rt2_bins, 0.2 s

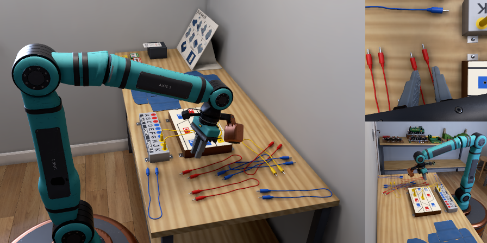R 504 -91 881, -32 0 -95, 1 100 0, 22. Camera 20 -981 1604, 37 78 -51, 90 -43 1

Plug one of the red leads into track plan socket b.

0 123 129 115 128 128 128 205
